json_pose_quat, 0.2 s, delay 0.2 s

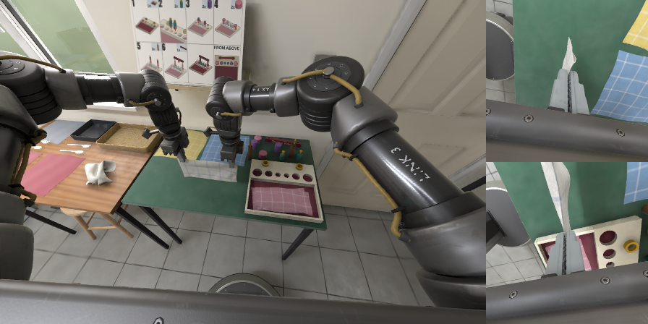R 541 68 962, 0 0 -100, 99 -11 0, 2. L 561 271 962, 0 0 -100, 99 -10 0, 2. Base. Head 3 49. Camera 128 4 1446, 66 3 -75, 5 -100 0
{"right": {"position": [0.541, 0.068, 0.962], "rotation": [0.001, -0.744, -0.669, 0.000], "gripper": 0.002}, "left": {"position": [0.561, 0.271, 0.962], "rotation": [0.003, 0.743, 0.670, 0.000], "gripper": 0.002}, "base": [0.000, 0.000, 0.000], "head": [0.050, 0.849]}

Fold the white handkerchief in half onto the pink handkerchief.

{"right": {"gripper": 0.000}, "left": {"rotation": [0.003, 0.742, 0.670, -0.001], "gripper": 0.000}}
